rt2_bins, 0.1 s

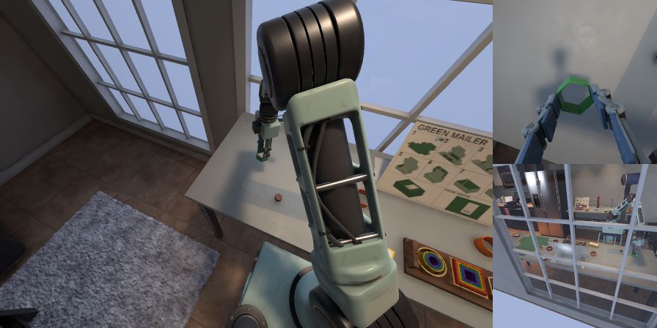R 458 301 114, 0 1 -100, -74 -67 -1, 49. Base. Camera -15 165 710, 52 24 -82, 41 -91 0

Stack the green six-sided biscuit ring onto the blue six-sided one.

0 122 111 132 128 127 126 183 128 128 128
